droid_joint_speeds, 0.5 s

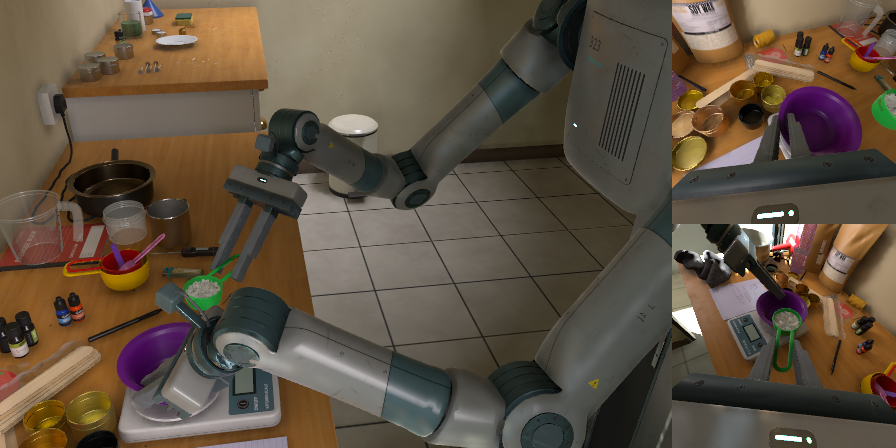R joints 34 13 -24 104 -139 81 -16, 701 -31 900, 49 56 -67, 78 -62 5, 30. L joints 37 13 -16 82 -144 71 -3, 814 155 837, 59 -40 -70, -39 -90 19, 15. Torso joints 709. Camera 643 779 1450, -12 -85 -51, -99 14 0

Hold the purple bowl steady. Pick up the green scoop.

[0.28, -0.01, -0.24, -0.41, 0.09, -0.25, -0.66, 1.00, 0.00, 0.00, 0.00, 0.00, 0.00, 0.00, 0.00, 0.91, 0.000]
